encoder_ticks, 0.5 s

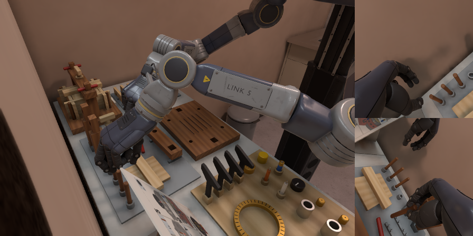R joints 25 58 -62 83 40 -60 0, 627 -49 144, 28 -2 -96, 74 65 20, 2, tips 15 37 124, 24 54 125, 6 55 125, -10 41 57, -22 41 52. L joints 23 77 -70 64 42 -70 42, 697 142 182, 8 1 -100, -100 -5 -8, 29, tips 15 -25 124, 24 -69 125, 6 -69 125, -10 -40 66, -21 -39 60. Torso joints 586. Base. Camera 706 498 549, -29 -75 -59, -93 36 0
2335,2703,1338,2993,2501,1361,2052,2,15,37,124,24,54,125,6,55,125,-10,41,57,-22,41,52,2309,2928,1249,2782,2528,1252,2530,29,15,-25,124,24,-69,125,6,-69,125,-10,-40,66,-21,-39,60,586,0,0,2048

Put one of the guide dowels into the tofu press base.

2599,2586,1267,3255,2624,1284,1865,0,17,49,120,22,48,123,6,49,122,-11,42,57,-21,41,52,2306,2865,1207,2765,2469,1328,2573,30,15,-25,125,24,-69,125,6,-68,125,-10,-40,66,-21,-39,59,586,0,0,2048
